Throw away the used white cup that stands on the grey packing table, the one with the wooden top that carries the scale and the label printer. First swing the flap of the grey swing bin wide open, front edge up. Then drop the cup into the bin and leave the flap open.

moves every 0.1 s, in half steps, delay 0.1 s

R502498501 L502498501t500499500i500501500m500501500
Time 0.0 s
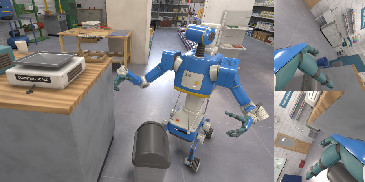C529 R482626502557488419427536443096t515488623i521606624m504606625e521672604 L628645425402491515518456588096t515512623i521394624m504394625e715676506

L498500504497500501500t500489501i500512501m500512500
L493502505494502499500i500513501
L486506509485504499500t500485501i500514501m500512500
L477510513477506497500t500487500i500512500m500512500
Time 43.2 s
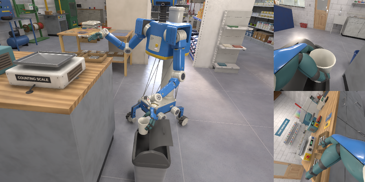C529 R408576638526488404411536472096t515488623i521606624m504606625e480621720 L517696477432567469458500591070t516493624i521408626m505408625e593641574

L502522501e494498491
Le500498492
L502502499
hold
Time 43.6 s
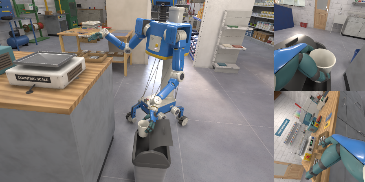C529 R408576638526488404411536472096t515488623i521606624m504606625e480621720 L517701477432567469458500591070t516493624i521408626m505408625e591641573

hold
hold
L502504499t500494500i500504500m500502500
L502510499t501500500i500501500m500501500
L500510500t500502500i500498500m500498500
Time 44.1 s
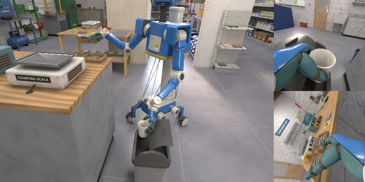C529 R408576638526488404411536472096t515488623i521606624m504606625e480621720 L517702477433567469458500591070t516493624i521408625m504408625e591641573

Lt500504500i500495500m500495500
Lt500513500i500489500m500489500
L502496501t500516499i500489499m500487500
L502486501t500514499
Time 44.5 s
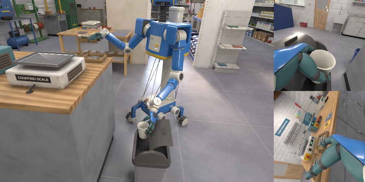C529 R408576638526488404411536472096t515488623i521606624m504606625e480621720 L517703477432567469458500591082t516499624i521402626m504403625e590641573

L502474499t499507499i500497499
L502454499
L502434501
L507416511
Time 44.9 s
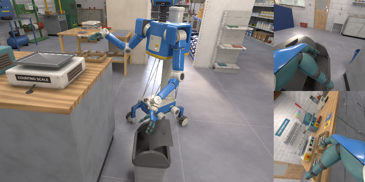C529 R408576638526488404411536472096t515488623i521606624m504606625e480621720 L517699477433567469458500591096t515513623i521394624m504394625e592641573

L513404519e556494502
L521398532e563492510
L528396542e562490517
L533398553e561490527
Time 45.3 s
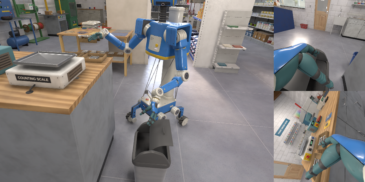C529 R408576638526488404411536472096t515488623i521606624m504606625e480621720 L519681481433567469458500591096t515513623i521394624m504394625e603640574

L535400555e557490528
L532408551e548490525
L528420544e541490520
L523440533
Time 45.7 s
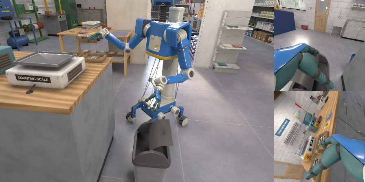C529 R408576638526488404411536472096t515488623i521606624m504606625e480621720 L526662491433567469458500591096t515513623i521394624m504394625e614638579

L516460521
L509480510
L503492503
hold
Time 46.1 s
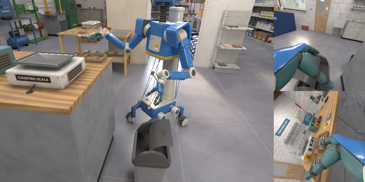C529 R408576638526488404411536472096t515488623i521606624m504606625e480621720 L529653496433567469458500591096t515513623i521394624m504394625e618637582

hold
hold
hold
L500498500
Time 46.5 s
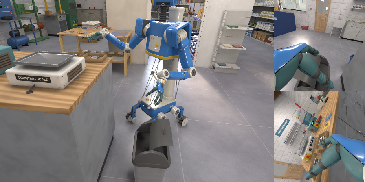C529 R408576638526488404411536472096t515488623i521606624m504606625e480621720 L529653496433567469458500591096t515513623i521394624m504394625e618637582

hold
hold
hold
hold
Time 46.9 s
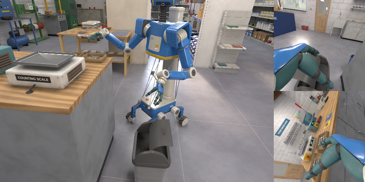C529 R408576638526488404411536472096t515488623i521606624m504606625e480621720 L529653496433567469458500591096t515513623i521394624m504394625e618637582

hold
hold
hold
hold
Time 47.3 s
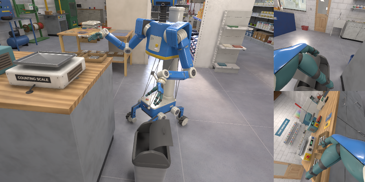C529 R408576638526488404411536472096t515488623i521606624m504606625e480621720 L529653496433567469458500591096t515513623i521394624m504394625e618637582

done
